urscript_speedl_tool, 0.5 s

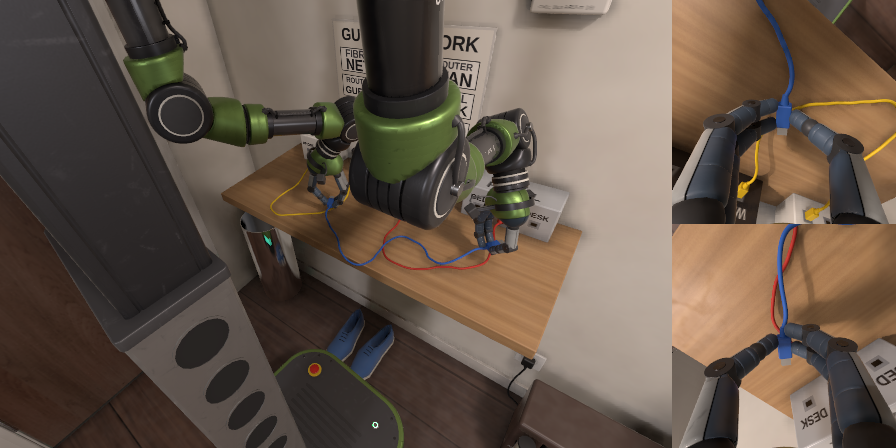R 278 536 521, -6 99 8, -29 -10 95, 8, tips 0 -14 145, 12 9 146, -12 14 146. L -66 547 732, 1 100 -1, -98 1 19, 11, tips 0 14 145, 12 -14 146, -12 -14 146. Base. Camera 1419, -6 65 75, 100 9 0

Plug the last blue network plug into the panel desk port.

speedl(in_tool([-0.118, -0.024, 0.013, 0.01, 0.07, -0.84]), a=5) # right
rq_move(255) # right
set_thumb([0.000, 0.000, 0.000]) # right
set_index([0.000, 0.000, 0.000]) # right
set_middle([0.000, 0.000, 0.000]) # right
speedl(in_tool([-0.108, -0.190, 0.007, 0.01, 0.02, 0.64]), a=5) # left
rq_move(255) # left
set_thumb([0.000, 0.000, 0.000]) # left
set_index([0.000, 0.000, 0.000]) # left
set_middle([0.000, 0.000, 0.000]) # left
set_base([0.000, 0.000, 0.000])
